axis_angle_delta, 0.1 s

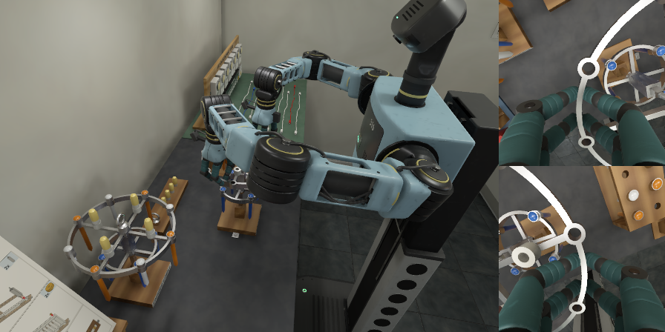R 403 -166 281, 0 1 -100, -41 -91 0, 0, tips 19 -6 129, 19 9 130, -19 9 130, -19 -6 130. L 504 56 283, 0 0 -100, -41 -91 0, 0, tips 18 5 130, 19 -9 131, -19 -9 131, -19 6 130. Base. Camera 328 708 854, 11 -78 -61, -99 -17 4

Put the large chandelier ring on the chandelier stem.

right position: 0.0 0.1 -0.2; rotation: 0.54 -0.83 0.13 0.2; thumb: 0.0 2.8 -2.1; index: 0.0 -4.5 -4.2; middle: 0.0 -4.4 -4.1; ring: 0.0 4.2 -4.1
left position: 0.0 0.0 -0.2; rotation: -0.96 0.27 0.02 0.4; thumb: 0.0 -3.1 -2.3; index: 0.0 4.5 -4.2; middle: 0.0 4.5 -4.2; ring: 0.0 -4.1 -4.1
